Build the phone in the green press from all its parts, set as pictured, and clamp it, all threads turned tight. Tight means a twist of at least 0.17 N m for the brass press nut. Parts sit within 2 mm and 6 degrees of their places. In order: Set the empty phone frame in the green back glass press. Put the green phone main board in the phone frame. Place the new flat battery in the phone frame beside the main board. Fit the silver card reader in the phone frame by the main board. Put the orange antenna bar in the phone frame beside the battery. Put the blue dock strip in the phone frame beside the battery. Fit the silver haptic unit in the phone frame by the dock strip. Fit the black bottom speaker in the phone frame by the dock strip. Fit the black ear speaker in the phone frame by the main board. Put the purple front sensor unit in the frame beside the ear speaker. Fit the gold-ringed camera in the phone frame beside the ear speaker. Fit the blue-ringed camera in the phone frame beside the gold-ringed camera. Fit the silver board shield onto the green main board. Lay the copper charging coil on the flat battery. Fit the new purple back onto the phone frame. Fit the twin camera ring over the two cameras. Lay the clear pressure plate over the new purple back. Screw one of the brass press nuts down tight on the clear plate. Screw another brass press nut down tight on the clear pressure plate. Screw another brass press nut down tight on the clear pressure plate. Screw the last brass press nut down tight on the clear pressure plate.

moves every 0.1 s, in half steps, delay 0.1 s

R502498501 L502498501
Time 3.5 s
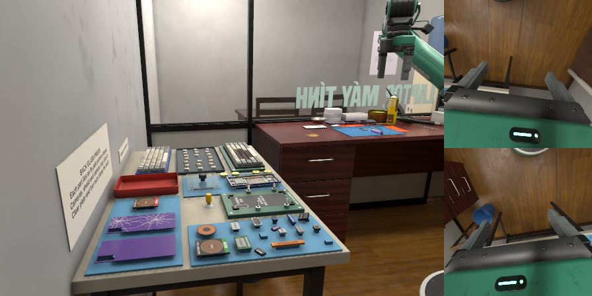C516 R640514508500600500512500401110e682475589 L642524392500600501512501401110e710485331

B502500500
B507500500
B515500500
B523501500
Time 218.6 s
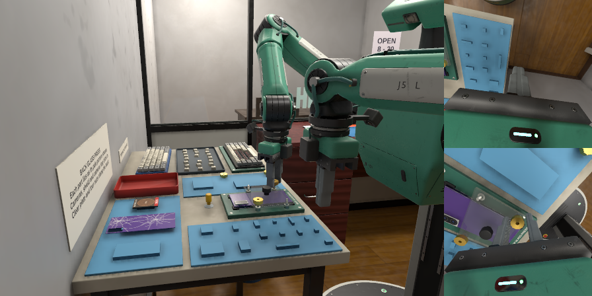C516 R535584453499600500553501585030e544476529 L545561374499600500516500401000e602507301

R500498500500384500500e476542525
R502498501498386501500
R502498501498384501500e482536519
R502500501500384500500
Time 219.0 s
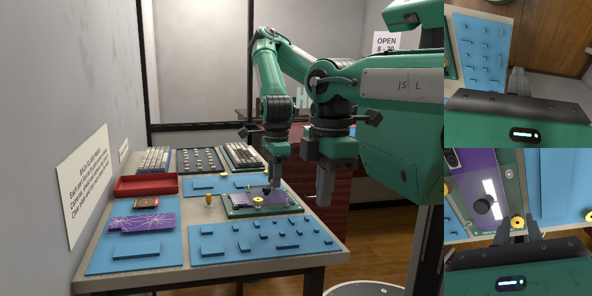C516 R535584453499600500472500596030e539485535 L545561374499600500516500401000e602507301

R501500502500386500500
R501498502500386500500e485534514
R501498502498384501500
R502498501498386501500e490528511
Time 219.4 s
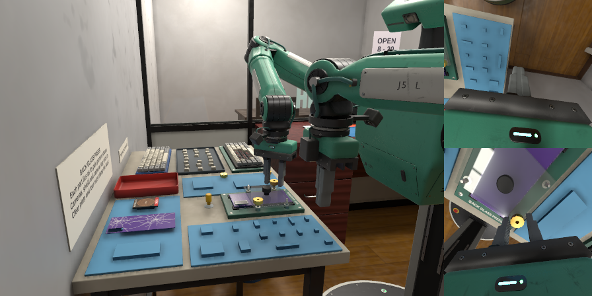C516 R535584453499600500410499543030e536492538 L545561374499600500516500401000e602507301

R502500501500386500500
R502500501500384500500
R502498499500384500500e489528507
R501498502500386500500
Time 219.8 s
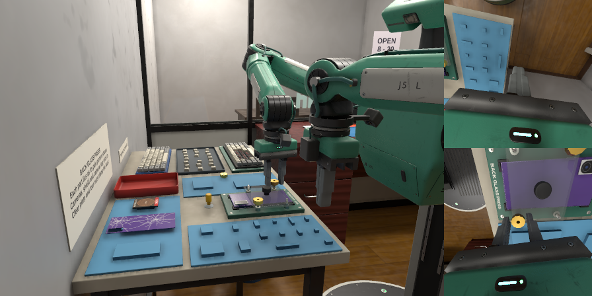C516 R535584453499600500407499462030e534498541 L545561374499600500516500401000e602507301

R502498501500386500500e491524506
R502500501500384500500
R502500501500386500500e493522504
R502500501500386500500
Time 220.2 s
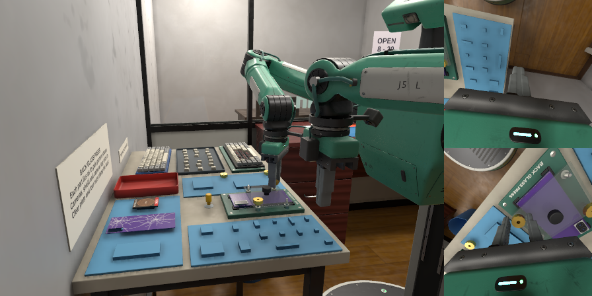C516 R535584453499600500466500406030e532503542 L545561374499600500516500401000e602507301

R501498502500386500500e493524506
R501498502500390500500
R500498500500418500500e496510501
R502498501500458500483
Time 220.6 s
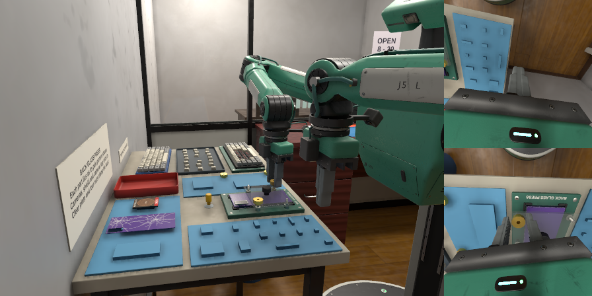C516 R535584453499600500543500410030e531508543 L545561374499600500516500401000e602507301

R502498501498524501500
R502498501498582501500
R501500502500610500500e505482495
R501500502500616500500
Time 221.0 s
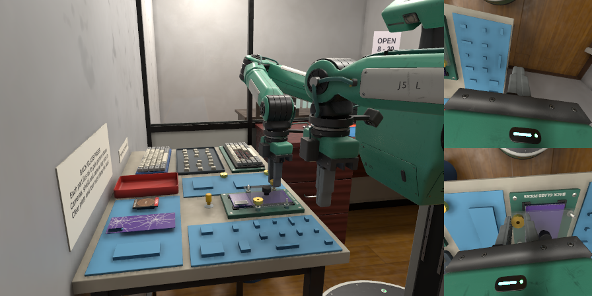C516 R535584453499600500517500402022e531507543 L545561374499600500516500401000e602507301

R501500502500616500500
R501498504500616500500e506478492
R501498504500616500500
R501498504500616500500
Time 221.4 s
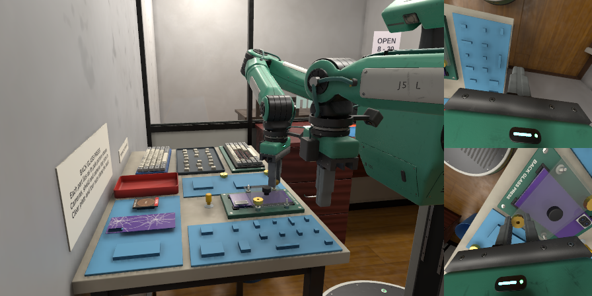C516 R535584453499600500438499421022e532502542 L545561374499600500516500401000e602507301

R501498504500614500500e508476492
R501498504500616500500
R501498504500616500500e510472489
R501498504500614500500
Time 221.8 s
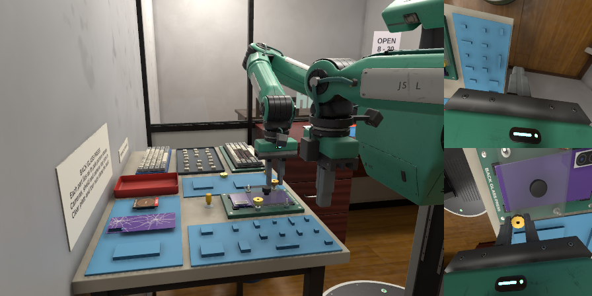C516 R535584453499600500400499494022e534497540 L545561374499600500516500401000e602507301

R501498504500616500500e511470487
R501498504500616500500
R501498504500614500500
R501498504500616500500e514468484
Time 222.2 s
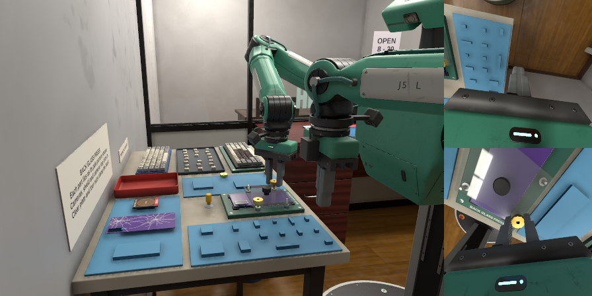C516 R535584453499600500428499569022e536491538 L545561374499600500516500401000e602507301

R501498504500616500500
R501498504500616500500
R501498504500616500500e519464478
R501498504500616500500
